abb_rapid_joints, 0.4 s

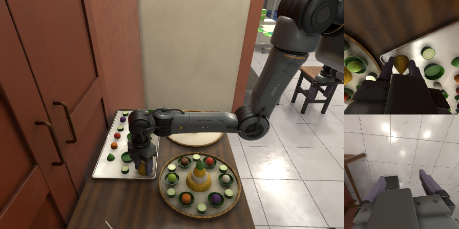R joints 0 0 16 100 -1 -100 -14, 418 -348 851, 0 0 -100, 0 -100 0, 94. L joints 1 7 74 87 13 -95 42, 135 671 825, 0 0 -100, 77 64 0, 43. Torso joints 525. Base. Camera -469 709 1462, 81 -20 -55, -24 -97 0
T_ROB_R: MoveAbsJ [-0.1,-0.3,15.6,100.0,-1.5,-99.9,-14.2], vmax, fine, tool0;
T_ROB_R: g_MoveTo 94.0;
T_ROB_L: MoveAbsJ [0.8,7.3,73.9,87.4,13.4,-94.7,42.3], vmax, fine, tool0;
T_ROB_L: g_MoveTo 43.2;
Set_torso [524.7];
Set_base [0.0,0.0,0.0];

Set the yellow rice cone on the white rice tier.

T_ROB_L: MoveAbsJ [0.1,7.0,72.7,90.9,13.9,-97.8,43.0], vmax, fine, tool0;
T_ROB_L: g_MoveTo 42.4;
Set_base [0.0,-0.1,0.0];
